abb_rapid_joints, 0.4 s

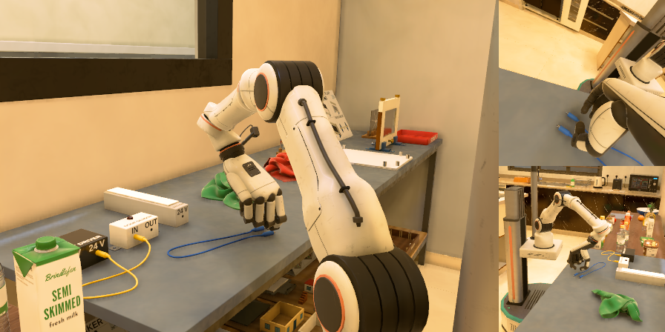R joints 46 41 69 -57 117 125, 403 -493 30, 5 -21 -98, -91 40 -13, 9, tips 24 44 155, 25 89 157, 8 61 105, -14 57 93, -31 56 85. Torso joints 371. Base. Camera -11 569 456, 38 -90 -23, -92 -39 2
MoveAbsJ [45.8,40.7,69.3,-57.3,116.8,125.1], vmax, fine, tool0;
g_MoveTo 9.5;
Set_thumb [24.4,44.2,154.8];
Set_index [25.1,88.8,156.9];
Set_middle [8.5,61.2,105.1];
Set_ring [-13.9,56.8,93.5];
Set_little [-30.6,55.6,84.7];
Set_torso [370.5];
Set_base [0.0,0.0,0.0];

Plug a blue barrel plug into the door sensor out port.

MoveAbsJ [46.9,42.5,69.8,-55.8,113.2,126.8], vmax, fine, tool0;
g_MoveTo 9.1;
Set_thumb [24.4,44.3,154.8];
Set_index [25.0,88.4,156.7];
Set_middle [8.3,61.4,105.5];
Set_ring [-14.0,56.6,93.1];
Set_little [-30.0,55.8,84.5];
Set_base [0.1,0.0,0.0];
